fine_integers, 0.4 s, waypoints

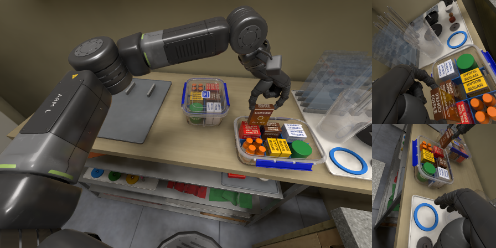R 460 -480 1021, 0 1 -100, 26 97 0, 96, tips 15 -12 123, 21 106 124, 4 106 125, -13 107 122, -28 104 102. L 505 -67 1039, -1 0 -100, -45 89 1, 32, tips 12 -15 125, 22 -81 126, 6 -43 74, -10 -40 66, -21 -39 60. Base. Head 19 43. Camera 111 25 1336, 63 25 -74, 33 -94 -3
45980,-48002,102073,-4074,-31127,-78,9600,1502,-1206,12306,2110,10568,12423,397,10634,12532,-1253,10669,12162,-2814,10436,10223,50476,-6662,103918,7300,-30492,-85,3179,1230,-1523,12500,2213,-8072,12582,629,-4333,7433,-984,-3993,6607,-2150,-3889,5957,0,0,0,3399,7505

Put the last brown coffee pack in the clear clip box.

45973,-48021,102065,-4079,-31127,-96,9600,1492,-1200,12307,2112,10562,12425,393,10631,12533,-1256,10666,12164,-2816,10434,10224,51536,-13785,101657,6465,-30755,31,1694,1323,-2293,12432,2154,-7352,12525,626,-4383,7432,-977,-4010,6558,-2131,-3895,5956,8,22,-1,3409,7505
